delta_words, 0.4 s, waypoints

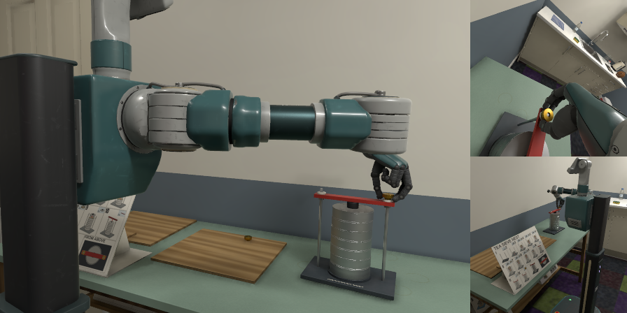R 399 172 824, -1 100 1, 81 1 -59, 22, tips 14 25 125, 23 62 125, 6 63 125, -10 41 56, -22 42 51. Base. Camera 416, 0 10 100, 100 -2 0

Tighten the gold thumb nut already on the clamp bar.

R left 1 away 1 tipaway 0 open 12t501497500i500508500m500508500r500499503l501498505 B500500500
